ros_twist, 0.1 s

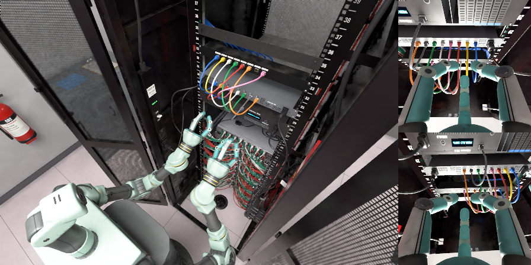R 583 -124 1309, 92 5 40, -25 85 46, 26, tips 0 -21 146, 18 11 146, -18 11 146. L 645 55 1307, 86 0 50, 25 86 -44, 25, tips 0 21 147, 18 -10 147, -18 -10 147. Base. Camera 126 -322 1965, 50 40 -77, 60 -80 -2

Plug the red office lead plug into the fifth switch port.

right_twist: {linear: {x: 0.028, y: -0.004, z: -0.013}, angular: {x: 0.00, y: 0.03, z: 0.00}}
right_gripper: {position: 0.026}
right_thumb: {thumb_x: 0.000, thumb_y: 0.000, thumb_z: 0.000}
right_index: {index_x: 0.000, index_y: 0.000, index_z: 0.000}
right_middle: {middle_x: 0.000, middle_y: 0.000, middle_z: 0.000}
left_twist: {linear: {x: 0.028, y: -0.003, z: -0.013}, angular: {x: 0.00, y: 0.03, z: 0.00}}
left_gripper: {position: 0.025}
left_thumb: {thumb_x: 0.000, thumb_y: 0.000, thumb_z: 0.000}
left_index: {index_x: 0.000, index_y: 0.000, index_z: 0.000}
left_middle: {middle_x: 0.000, middle_y: 0.000, middle_z: 0.000}
cmd_vel: {linear: {x: 0.000, y: 0.000}, angular: {z: 0.00}}
